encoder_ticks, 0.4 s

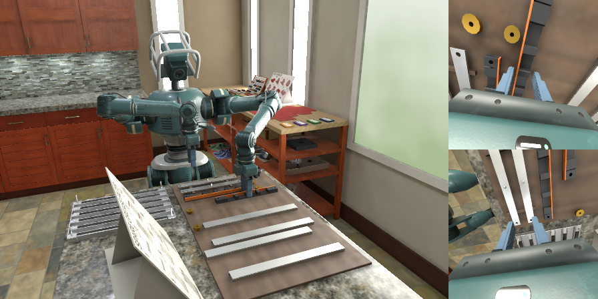R joints 110 14 -99 94 -71 85 -17, 421 1 1048, 0 0 -100, 100 8 0, 36. L joints 105 30 -118 79 -73 73 138, 543 187 947, 0 0 -100, 100 8 0, 39. Torso joints 401. Base. Camera 1650 -165 1524, -92 22 -33, 25 97 -3
3301,2212,917,3121,1243,3011,1851,36,3241,2392,704,2949,1218,2879,3617,39,401,0,0,2048

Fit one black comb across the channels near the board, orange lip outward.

3301,2212,917,3121,1243,3011,1851,36,3234,2391,702,2949,1214,2871,3619,39,401,0,0,2048
